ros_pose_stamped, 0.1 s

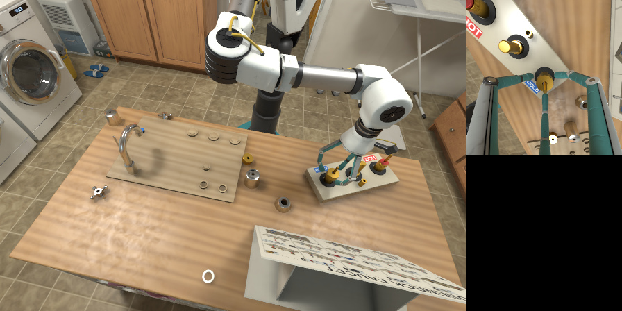R 569 -245 81, 0 0 -100, 1 -100 0, 53, tips 0 -33 200, 29 16 200, -28 18 200. Base. Camera 699 -757 698, -47 36 -81, 55 83 5
pose: {position: {x: 0.5695, y: -0.2452, z: 0.0813}, orientation: {x: -1.000, y: -0.003, z: 0.000, w: 0.002}}
gripper: {position: 0.0533}
thumb: {thumb_x: 0.0000, thumb_y: -0.0331, thumb_z: 0.1997}
index: {index_x: 0.0292, index_y: 0.0159, index_z: 0.1999}
middle: {middle_x: -0.0278, middle_y: 0.0175, middle_z: 0.1999}
base: {forward: 0.0000, left: 0.0000, turn_left: 0.000}

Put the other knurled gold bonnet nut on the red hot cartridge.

pose: {position: {x: 0.5686, y: -0.2458, z: 0.0839}, orientation: {x: -1.000, y: -0.003, z: 0.000, w: 0.001}}
gripper: {position: 0.0527}
thumb: {thumb_x: 0.0000, thumb_y: -0.0320, thumb_z: 0.1997}
index: {index_x: 0.0281, index_y: 0.0160, index_z: 0.1999}
middle: {middle_x: -0.0280, middle_y: 0.0162, middle_z: 0.1999}
base: {forward: 0.0000, left: -0.0001, turn_left: 0.000}
